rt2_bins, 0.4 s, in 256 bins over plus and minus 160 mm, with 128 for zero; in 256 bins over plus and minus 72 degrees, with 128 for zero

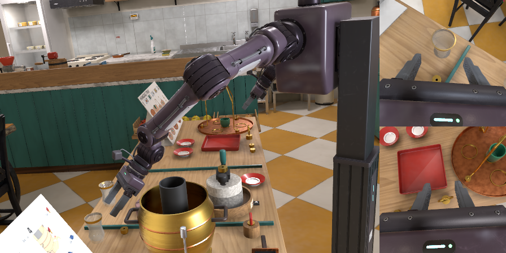R 479 -307 177, 60 24 -77, 37 -93 0, 44. L 449 616 102, 35 61 -71, 87 -50 0, 80. Base. Camera -385 1242 651, 59 -75 -30, -80 -59 -10

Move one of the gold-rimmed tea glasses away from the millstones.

0 84 175 90 128 130 124 152 128 128 128 128 128 128 70 128 128 128
